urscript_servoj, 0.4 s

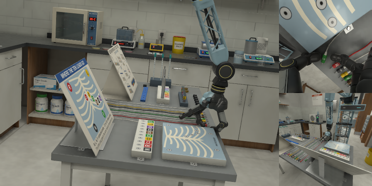R joints 24 80 -13 123 -21 -31 43, 367 -263 806, 8 -9 -99, 64 -76 12, 24, tips 0 -25 157, 30 125 157, 0 23 160, -30 124 157. Torso joints 830. Camera 908 1138 1298, -15 -96 -24, -99 13 9
servoj([0.4174, 1.4035, -0.2290, 2.1404, -0.3596, -0.5405, 0.7505])
rq_move(214)
set_thumb([0.000, -0.025, 0.157])
set_index([0.030, 0.125, 0.157])
set_middle([0.000, 0.023, 0.160])
set_ring([-0.030, 0.124, 0.157])
set_torso([0.830])

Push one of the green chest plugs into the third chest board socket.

servoj([0.4165, 1.4046, -0.2293, 2.1403, -0.3582, -0.5421, 0.7503])
rq_move(233)
set_thumb([0.000, -0.018, 0.157])
set_middle([0.000, 0.017, 0.160])
